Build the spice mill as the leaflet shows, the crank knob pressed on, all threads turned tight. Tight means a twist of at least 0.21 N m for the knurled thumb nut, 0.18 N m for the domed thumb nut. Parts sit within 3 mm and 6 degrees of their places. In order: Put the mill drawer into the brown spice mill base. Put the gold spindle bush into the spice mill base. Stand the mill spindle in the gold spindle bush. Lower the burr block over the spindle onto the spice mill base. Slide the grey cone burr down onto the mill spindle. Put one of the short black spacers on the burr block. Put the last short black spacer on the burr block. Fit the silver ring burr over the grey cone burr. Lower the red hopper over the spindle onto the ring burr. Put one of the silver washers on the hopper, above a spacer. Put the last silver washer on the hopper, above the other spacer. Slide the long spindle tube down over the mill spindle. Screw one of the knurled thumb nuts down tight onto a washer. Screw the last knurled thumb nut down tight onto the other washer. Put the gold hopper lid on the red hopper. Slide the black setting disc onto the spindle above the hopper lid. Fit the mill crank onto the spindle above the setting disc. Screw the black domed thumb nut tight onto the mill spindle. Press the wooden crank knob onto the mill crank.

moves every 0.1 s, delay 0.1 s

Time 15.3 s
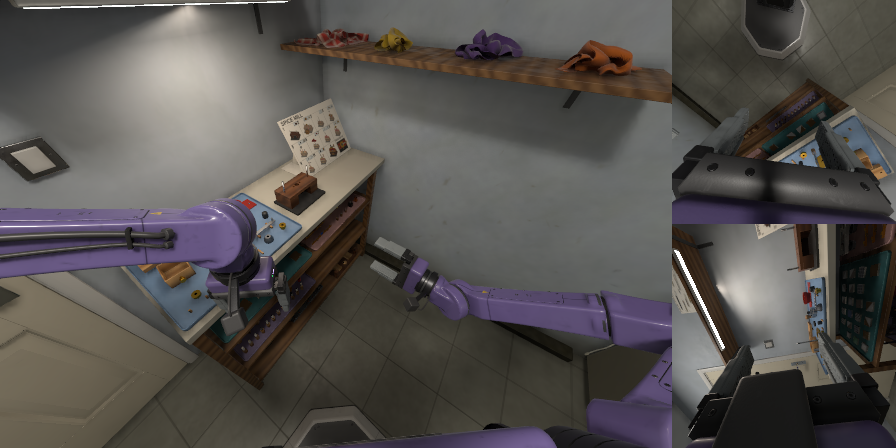C546 R527624344421500561500600500094e628574268 L463607298500600500400500492094e394527262 E496546

B500500428
B500500435
B500500442
B500500451
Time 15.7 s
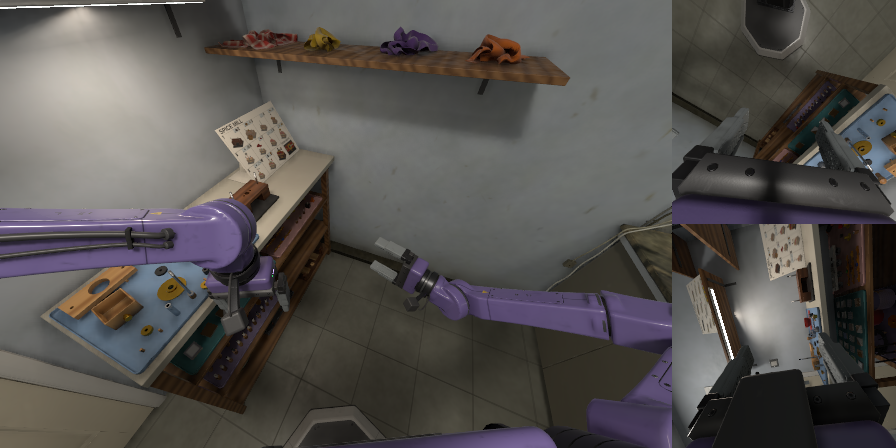C546 R527624344421500561500600500094e626574272 L463607298500600500400500492094e392527259 E496546

B500500461
R499500500 B500500472
R498500500 L499500499 B500500483
hold
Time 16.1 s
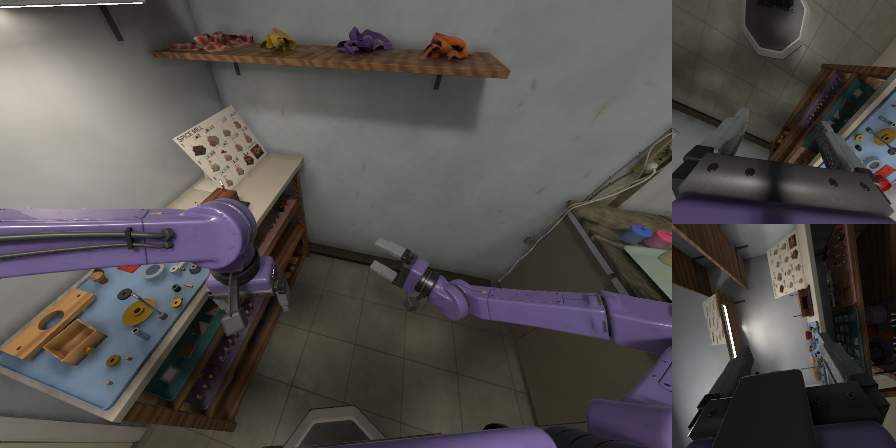C546 R527624344421500561500600500094e626574272 L463607298500600500400500492094e392527259 E496546

R498499500 B504500499
B512500501
L499500501 B520500500
B528500500
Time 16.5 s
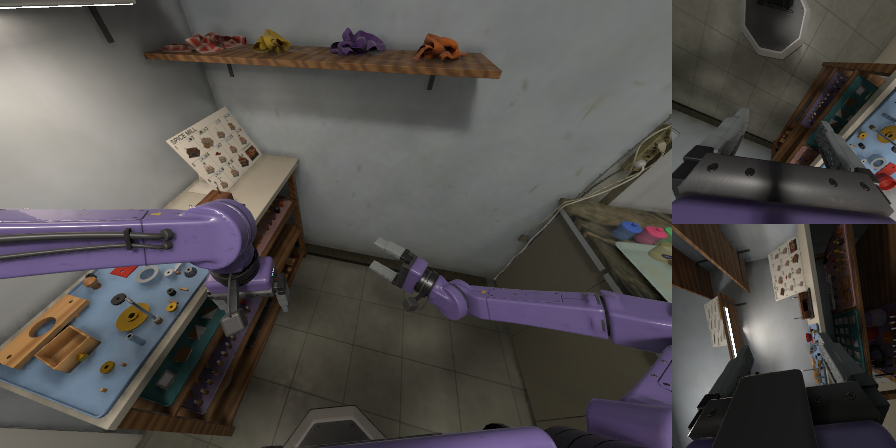C545 R526623344421500561500600500094e626575273 L463607298500600500400500492094e392527260 E496546

B535500500
B543500501
B549500500
B555500500
